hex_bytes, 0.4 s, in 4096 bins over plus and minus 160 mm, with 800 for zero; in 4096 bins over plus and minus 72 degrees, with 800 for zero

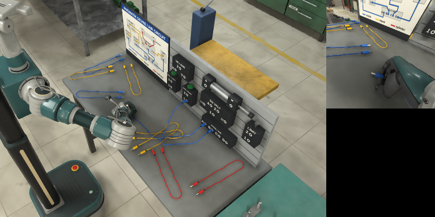R -219 1281 1124, -35 90 24, 59 1 81, 2, tips 18 34 107, 19 58 108, 6 43 74, -10 40 66, -22 39 60. Base. Camera 1277, 0 74 67, 100 0 0

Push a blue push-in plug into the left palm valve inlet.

7EB7FA83D800800800FFF80D8427D380C7CB7D380E7FE7D68017FE7D780B8007E5800800800
